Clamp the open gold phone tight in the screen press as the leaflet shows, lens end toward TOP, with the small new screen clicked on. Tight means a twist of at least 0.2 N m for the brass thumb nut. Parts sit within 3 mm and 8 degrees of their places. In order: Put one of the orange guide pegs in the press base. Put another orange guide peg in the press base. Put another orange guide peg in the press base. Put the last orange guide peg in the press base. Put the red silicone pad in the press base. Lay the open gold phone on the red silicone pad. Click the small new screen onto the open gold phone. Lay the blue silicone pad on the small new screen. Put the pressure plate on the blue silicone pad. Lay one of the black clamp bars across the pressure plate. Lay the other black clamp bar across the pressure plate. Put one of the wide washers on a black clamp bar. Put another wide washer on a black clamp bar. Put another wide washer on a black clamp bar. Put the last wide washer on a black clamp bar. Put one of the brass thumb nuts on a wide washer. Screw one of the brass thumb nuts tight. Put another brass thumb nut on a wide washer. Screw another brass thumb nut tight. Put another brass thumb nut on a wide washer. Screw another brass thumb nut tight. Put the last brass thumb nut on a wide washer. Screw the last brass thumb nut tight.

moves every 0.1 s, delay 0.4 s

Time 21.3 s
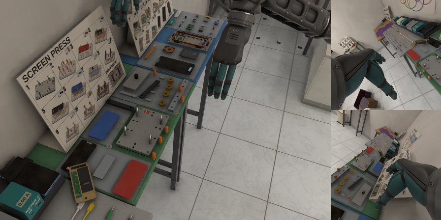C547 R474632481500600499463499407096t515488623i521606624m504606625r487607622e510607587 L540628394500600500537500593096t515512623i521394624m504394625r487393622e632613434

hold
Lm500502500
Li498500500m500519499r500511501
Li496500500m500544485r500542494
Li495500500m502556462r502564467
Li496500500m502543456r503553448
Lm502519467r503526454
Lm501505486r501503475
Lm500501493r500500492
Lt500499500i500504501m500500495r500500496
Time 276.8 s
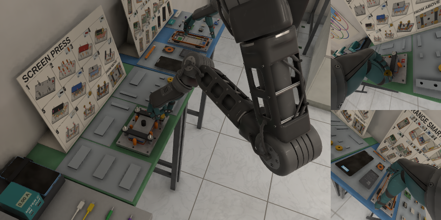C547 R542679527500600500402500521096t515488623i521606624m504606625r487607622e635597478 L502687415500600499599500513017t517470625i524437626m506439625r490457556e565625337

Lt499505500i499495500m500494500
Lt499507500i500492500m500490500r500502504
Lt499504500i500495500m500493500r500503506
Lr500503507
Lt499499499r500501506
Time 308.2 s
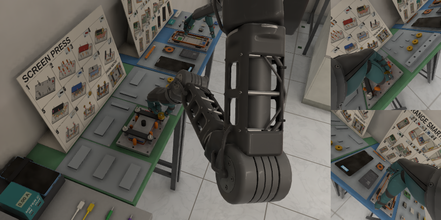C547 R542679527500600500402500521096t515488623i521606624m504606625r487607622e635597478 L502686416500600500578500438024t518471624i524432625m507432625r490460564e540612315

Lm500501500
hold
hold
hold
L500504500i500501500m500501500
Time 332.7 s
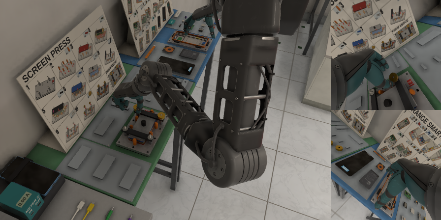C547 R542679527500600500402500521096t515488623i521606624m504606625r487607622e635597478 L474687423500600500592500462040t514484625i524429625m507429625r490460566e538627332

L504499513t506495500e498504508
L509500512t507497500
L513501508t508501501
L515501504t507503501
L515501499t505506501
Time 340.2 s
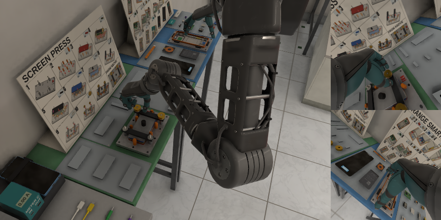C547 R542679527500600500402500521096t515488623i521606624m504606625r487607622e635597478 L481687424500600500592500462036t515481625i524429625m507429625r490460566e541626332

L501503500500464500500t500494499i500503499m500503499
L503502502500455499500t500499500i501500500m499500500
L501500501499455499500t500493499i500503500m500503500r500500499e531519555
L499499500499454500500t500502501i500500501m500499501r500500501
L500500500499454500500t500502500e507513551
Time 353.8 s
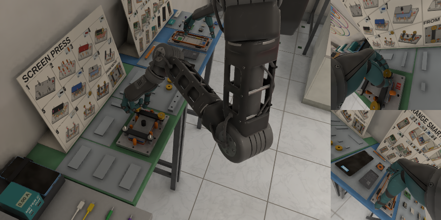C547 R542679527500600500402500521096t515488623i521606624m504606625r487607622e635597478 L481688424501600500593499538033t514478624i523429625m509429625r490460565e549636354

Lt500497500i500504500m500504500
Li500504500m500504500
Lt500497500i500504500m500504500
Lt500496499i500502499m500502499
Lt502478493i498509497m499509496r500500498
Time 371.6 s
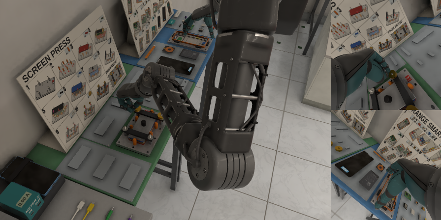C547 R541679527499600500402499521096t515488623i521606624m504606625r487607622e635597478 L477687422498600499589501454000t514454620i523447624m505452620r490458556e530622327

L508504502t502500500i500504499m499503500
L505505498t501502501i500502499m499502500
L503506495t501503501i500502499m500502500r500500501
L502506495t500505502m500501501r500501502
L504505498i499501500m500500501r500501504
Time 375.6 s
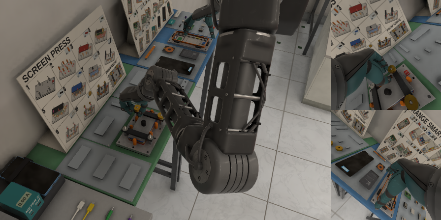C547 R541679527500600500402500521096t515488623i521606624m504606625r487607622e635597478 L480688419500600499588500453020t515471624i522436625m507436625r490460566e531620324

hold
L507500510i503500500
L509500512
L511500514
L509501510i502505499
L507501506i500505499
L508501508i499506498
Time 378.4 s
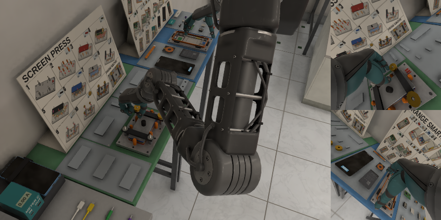C547 R542679527500600500402500521096t515488623i521606624m504606625r487607622e635597478 L480688417500600500588499452020t515471624i523436626m506436625r490460566e531618322

L505500508
L507500510
L508500512i501500500
L510500514e500506507
L512500517
L514500520i502501499
L516500521
L511501510i501508498
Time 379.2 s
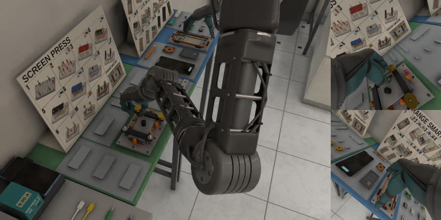C547 R541679527500600500402500521096t515488623i521606624m504606625r487607622e635597478 L481688419500600498588500453020t515471624i522435626m506436625r490460566e532620324

Li501507499
L506502502m501508498
Li499500500m501510498
Lt500506500i499492501m501505498
L504502501500498499500i500492500m500505497
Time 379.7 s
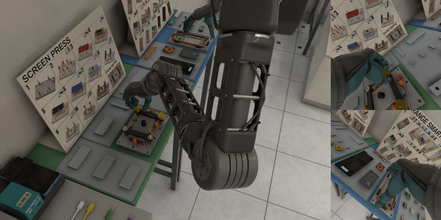C547 R541679527500600500402500521096t515488623i521606624m504606625r487607622e635597478 L483688425499600499588500453024t515471624i524434625m506429627r490460566e532623328

L502502500500496499500i500493500
L500502499500494499500
L498501498500493499500i499499500
L498501498500493500500m500505498
L497501497500494500500
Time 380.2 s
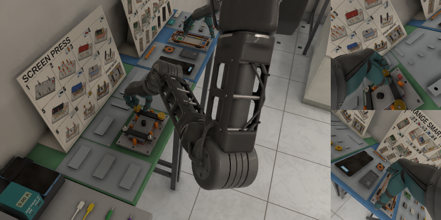C547 R541679527500600500402500521096t515488623i521606624m504606625r487607622e635597478 L483688425499600499589500454029t515475624i524432625m507428626r490460566e533623328

L496500498500494500500
L496500498500494500500
L497500499500495500500m500501500
Lm500497501
Lm500496502
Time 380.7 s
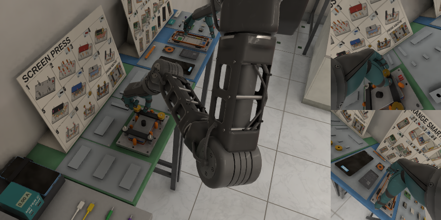C547 R542679527500600500402500521096t515488623i521606624m504606625r487607622e635597478 L482688424500600500593500464031t515477624i524429625m507431624r490460566e535625330

hold
hold
hold
hold
Lt500495500i500504500m500505500
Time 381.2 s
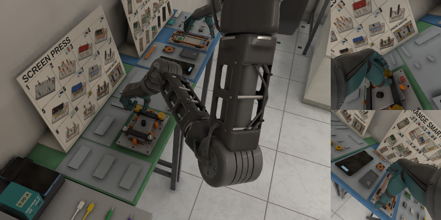C547 R542679527500600500402500521096t515488623i521606624m504606625r487607622e635597478 L481688424500600500595500470031t515477624i523429625m507431624r490460566e536626331

hold
Lt500495500i500504500m500505500
Lt500496500i500504500m500505500
Lt500496500i500504500m500505500
Lt500501500i500504500m500505500
Lt501492498i500503499m500504498
Lt503474490i498511496m499511494r500499498
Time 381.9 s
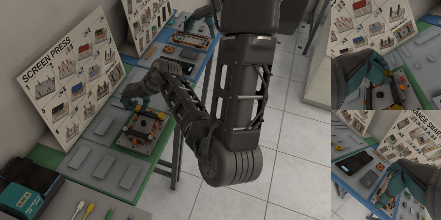C547 R542679527500600500402500521096t515488623i521606624m504606625r487607622e635597478 L481688424500600500595500470023t515472624i523433625m506435625r490460566e536626331

Lt505459480i497518493m499518490r500500497
Lt505458478i497520492m499519490
L500499501500503500500t505459478i497522491m499520490r500500497
L501499503500510500500r500500497
L503499505500516500500
L504499507501519500500r500499497
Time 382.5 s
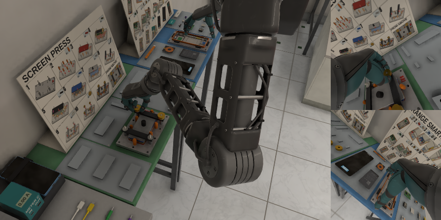C547 R542679527500600500402500521096t515488623i521606624m504606625r487607622e635597478 L481688424500600499595500470016t516468624i524436625m507439624r490460564e536626331

L506499508501519499500
L508499510501519499500
L509499511502516499500t498459478m497516491r500499498
hold
Lt499459478i496521492m497517491r500499498
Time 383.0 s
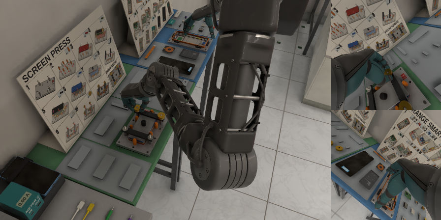C547 R541679527500600500402500521096t515488623i521606624m504606625r487607622e635597478 L481688423499600498587500451015t521469624i525436625m508441624r490459559e532623328

hold
hold
L507498508501509499500
L507498507501515499500i497522491m503518490r500499499
L507499507502518499500
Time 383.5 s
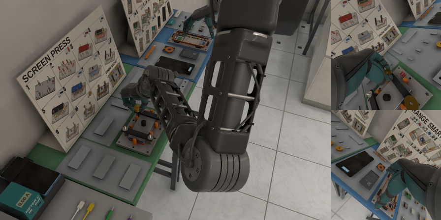C547 R541679527500600500402500521096t515488623i521606624m504606625r487607622e635597478 L481688424500600498578499438014t521467623i524436625m504442624r490458557e527620325

L509499508502517499500
L510499507501512499500i498520492m497521488
hold
hold
L508499503t498470486i499513495m497517491
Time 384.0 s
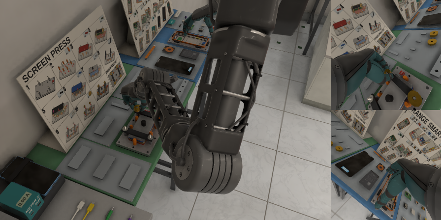C547 R541679527499600500402500521096t515488623i521606624m504606625r487607622e635597478 L481688424499600499566500425013t525466623i522438625m509439625r490457556e523617323

L505499501t498489497i500505499m498506498
L503500500t500501500i500499500m500499500
L502500499501498499500t499503500i499497500m500497500e497497498
L500500498500493499500t499505500i499495500m502495500e503501500
L500500498500488499500t493510501i500491500m500491500r500502504
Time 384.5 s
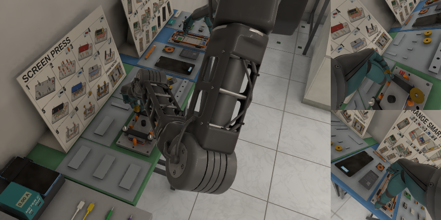C547 R541679527500600500402500521096t515488623i521606624m504606625r487607622e635597478 L481688424499600499561500420013t527466623i523438625m509439625r490457555e520615322

L500500498500486500500t490510501i501491500m499491500r500503506
L499500498500485500500t491506501i501497500m499495500r500503507
L498500499499485500500t495501500i501501500m498499500r500501506
L499500499500486500500t498499500r500500505
L500500500500490500500t499499500m499501500
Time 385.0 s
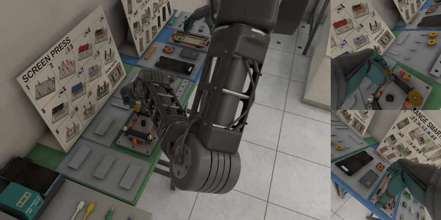C547 R542679527500600500402500521096t515488623i521606624m504606625r487607622e635597478 L481688423501600500569499428029t523474624i522430625m509431625r490458557e521615322

L500500499500494500500t499500500i500501500
hold
hold
hold
hold
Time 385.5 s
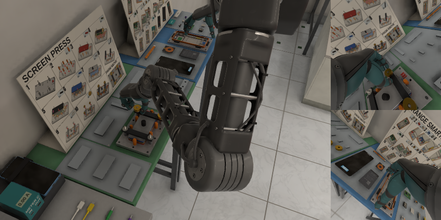C547 R542679527500600500402500521096t515488623i521606624m504606625r487607622e635597478 L480688423501600500584499445034t516477624i524429625m507429625r490460566e528620325

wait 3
L503490504500499500500t500501500i500498500m499499500
L507483510
L517489524500497500500
L526501536500495500500e514525532
L533508544500495500500e518529540
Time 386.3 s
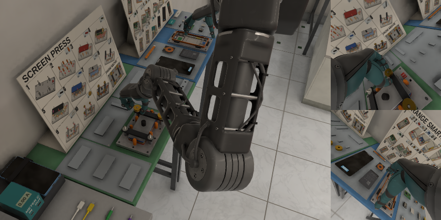C547 R542679527500600500402500521096t515488623i521606624m504606625r487607622e635597478 L480688423501600500584499446033t515477624i524429625m507429625r490460566e529620325

L532509544499495500500e520526542
L532510542499495500500e522523544
L532509543500494500500e522518544
L532509543500494500500e521515544
L530508541500495500500
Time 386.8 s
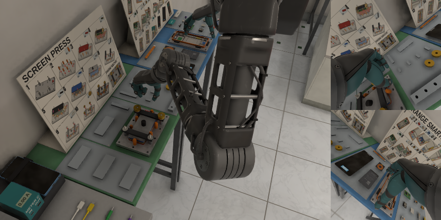C547 R542679527500600500402500521096t515488623i521606624m504606625r487607622e635597478 L492686439500600500588500452036t515478624i524428625m506428625r490460566e534629336

L522506529500497500500
L512504516
L504502505500499500500
hold
hold
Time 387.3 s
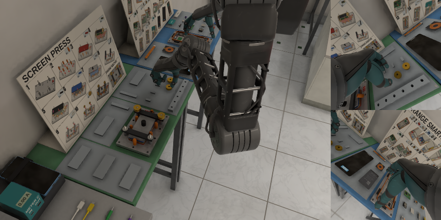C547 R542679527500600500402500521096t515488623i521606624m504606625r487607622e635597478 L507691460501600499592499461036t515478624i524428625m506428625r490460566e545638359

hold
hold
L501508501
L501516501
L501518501
L500514500
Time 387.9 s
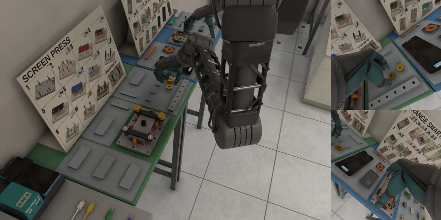C547 R542679527500600500402500521096t515488623i521606624m504606625r487607622e635597478 L509691463501600499592499462036t515478624i524428625m506428625r490460566e547638363

L500508500
L500503500
hold
Lt500494500i500505500m500506500
Lt500488500i500511500m500512500
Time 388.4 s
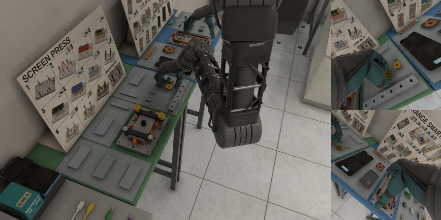C547 R542679527500600500402500521096t515488623i521606624m504606625r487607622e635597478 L509698463501600499592499462036t515478624i524428625m506428625r490460566e547639364

Li500511500m500512500
Lt500498500i500501500m500501500
Lt500494498i499500499m500501498r500500499
Lt501487495i499503498m500504497r500500497
Lt501484495i499507498m500507497
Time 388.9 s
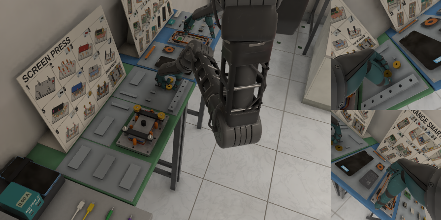C547 R542679527500600500402500521096t515488623i521606624m504606625r487607622e635597478 L509698463501600499592499462022t515471625i524434625m506435626r490460566e547639364

Lt501487496r500500497
Li499509498m500508497r500500497
Lt500487496
Lr500500497
L500497500r500499497
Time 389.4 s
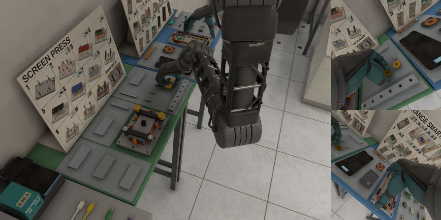C547 R542679527500600500402500521096t515488623i521606624m504606625r487607622e635597478 L509698463501600499592499462018t516468623i523434625m506436625r490460563e547639364

L500481499
L499466495500499500500r500499497e500499493
L496465484500492500500e504498489
L492476471500484500500
L490487459500478500500r500499499
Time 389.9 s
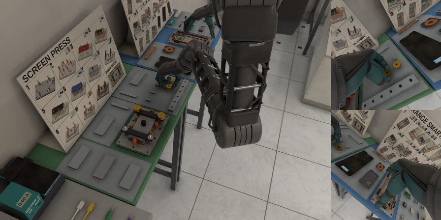C547 R542679527500600500402500521096t515488623i521606624m504606625r487607622e635597478 L509697463501600499592499462017t515468624i524435625m506437625r490459559e547639364

L489493452499475500500
L488496449499474500500
L487497449499473500500e515491480
L487497448500473500500e513491481
L487496448500473500500e513491483
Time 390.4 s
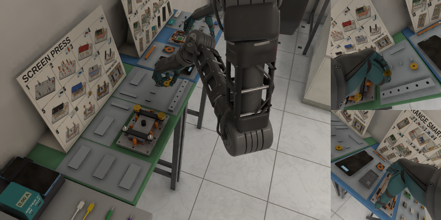C547 R542679527500600500402500521096t515488623i521606624m504606625r487607622e635597478 L506684450501600500599499485017t515468624i524435625m506437625r490458556e551637358

L488496448499473500500e514490485
L488496449499473500500e513490488
L488497449499473500500
L488497450499474500500
L489498456499477500500
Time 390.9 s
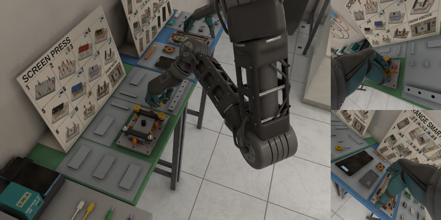C547 R542679527500600500402500521096t515488623i521606624m504606625r487607622e635597478 L500682423501600501595499532017t515468624i524435625m506437625r490457556e560632347

L491501464499482500500
L495504480499489500500
L499507492
L500506500e497501499
L500504500
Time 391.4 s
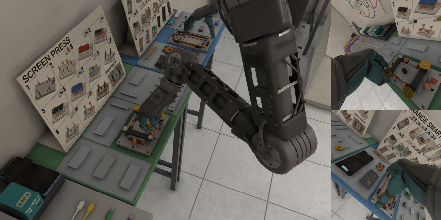C547 R542679527500600500402500521096t515488623i521606624m504606625r487607622e635597478 L495681398501600500572499569017t515468624i524435625m506437625r490457556e566627342

L499501500
hold
hold
hold
hold
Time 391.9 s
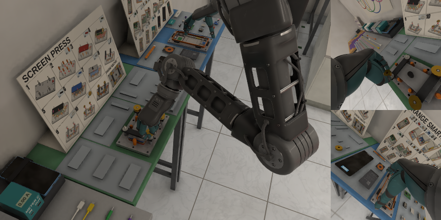C547 R542679527500600500402500521096t515488623i521606624m504606625r487607622e635597478 L494683395501600500568500574017t515468624i524435625m506437625r490457556e567627342

L500501501
L501502501
L501504500
L500506500
L500505500
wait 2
